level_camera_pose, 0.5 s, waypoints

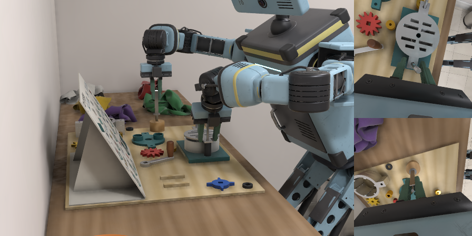R -80 394 1852, 0 100 0, 99 0 16, 12. L 90 451 1510, -7 91 42, 98 -1 19, 36. Base. Camera 536, 0 25 97, 100 1 0
R480599713500600500599500516012 L523613627493591542598499519036 B500500500

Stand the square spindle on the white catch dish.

R488578700500600500599500517000 L514590630496590544599499510078
